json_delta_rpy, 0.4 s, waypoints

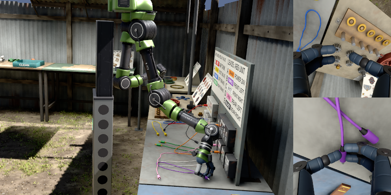R 365 -589 9, 8 -13 -99, 87 49 1, 4, tips 0 -9 125, 12 11 130, -12 12 130. L 371 418 193, 26 5 -96, -18 98 0, 24, tips 0 21 129, 12 -20 130, -12 -20 131. Base. Camera -218 -1927 766, 19 95 -24, 98 -18 5

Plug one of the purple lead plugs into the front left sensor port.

{"right": {"position": {"x": -1.0, "y": 0.6, "z": 43.4}, "rotation": {"roll": -0.1, "pitch": 0.0, "yaw": 0.0}, "grip": 0.00, "thumb": {"thumb_x": 0.0, "thumb_y": 13.8, "thumb_z": -8.9}, "index": {"index_x": 0.0, "index_y": -13.7, "index_z": -8.1}, "middle": {"middle_x": 0.0, "middle_y": -14.2, "middle_z": -8.5}}, "left": {"position": {"x": -0.5, "y": 0.4, "z": -0.1}, "grip": 0.20, "thumb": {"thumb_x": 0.0, "thumb_y": 0.5, "thumb_z": -0.7}, "index": {"index_x": 0.0, "index_y": -0.7, "index_z": 0.2}, "middle": {"middle_x": 0.0, "middle_y": -0.1, "middle_z": -0.1}}}
